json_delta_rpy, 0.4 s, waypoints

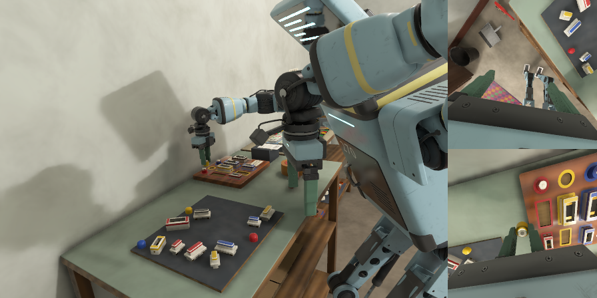R 582 -417 116, 0 1 -100, -57 -82 0, 24. L 345 259 267, 0 0 -100, 0 -100 0, 110. Base. Camera 488 774 539, 1 -95 -30, -100 2 -9

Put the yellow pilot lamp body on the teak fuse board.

{"right": {"position": {"x": -12.5, "y": -121.6, "z": -18.3}, "rotation": {"roll": -0.3, "pitch": 0.0, "yaw": 0.0}, "grip": 0.00}, "left": {"position": {"x": 0.0, "y": 0.1, "z": 0.0}}, "base": {"forward": -0.2, "left": -0.1, "turn_left": 0.0}}
